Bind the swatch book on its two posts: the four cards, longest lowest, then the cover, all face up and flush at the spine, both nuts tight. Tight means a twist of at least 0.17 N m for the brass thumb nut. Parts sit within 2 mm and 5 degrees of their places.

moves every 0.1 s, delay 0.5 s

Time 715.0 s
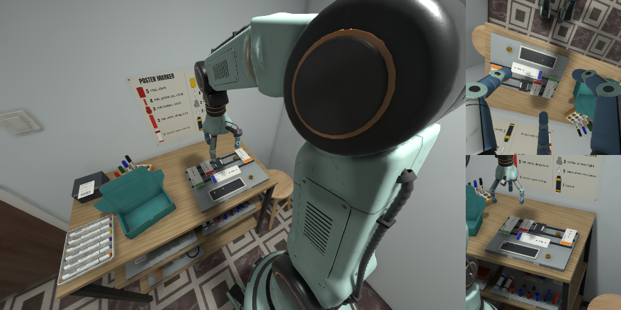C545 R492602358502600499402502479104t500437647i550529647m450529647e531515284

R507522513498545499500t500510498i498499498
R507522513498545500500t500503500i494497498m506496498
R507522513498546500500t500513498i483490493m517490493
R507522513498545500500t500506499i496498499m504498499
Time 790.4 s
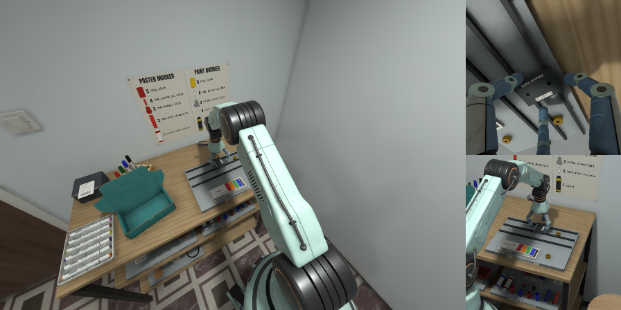C545 R482671408501600500551500586076t500454647i539523646m461523647e510562340

hold
R500500500
hold
Rt500506500i495497500m505497500
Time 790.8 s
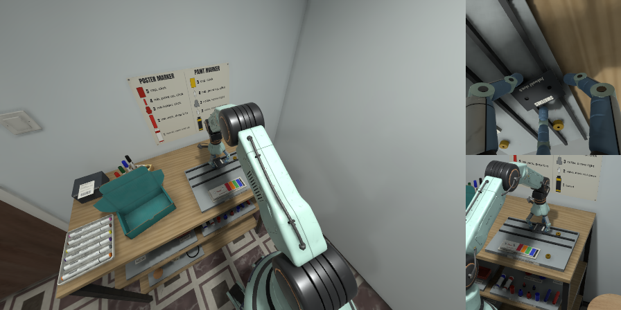C545 R482674408501600500550500586076t500454647i540523646m461523647e509564341

Rt500502500i498499500m502498500
Rt500505499i494497499m506496499
Rt500505500i496498500m504497500
Ri496498500m504497500
Rt500505500i496498500m504498500
Rt500499500i496498500m499500500
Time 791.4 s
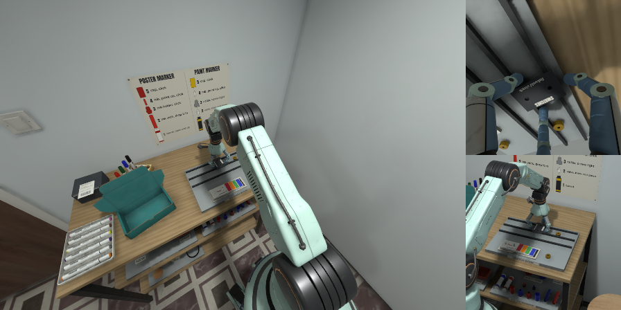C545 R482674408501600500550500586074t500455647i539522646m461523647e509564341

Rt500504499m505497499
Ri496498499m506496499
Rt500506499i497498499
Rt500505499
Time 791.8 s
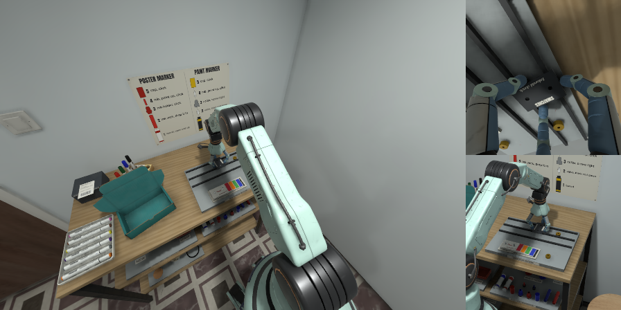C545 R482674408501600500550500586062t500461647i533520646m466520647e509564341

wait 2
R500499500m505495498
R500497500
R500493500
R500489499500499500500
R501485496500496500500
R501482492500493500500
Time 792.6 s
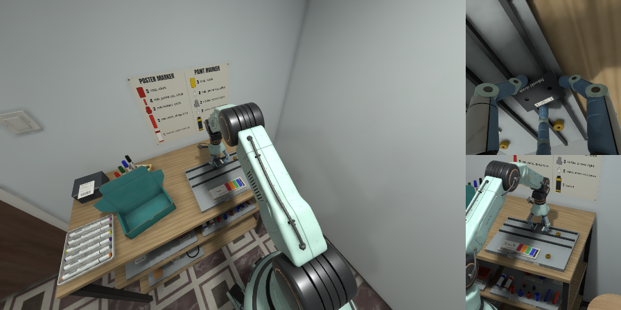C545 R482674408501600500550500586060t500462647i532519646m467520647e509564341

R501482485500488500500
R500485477500481500500
R501491469500475500500
R501495464500470500500
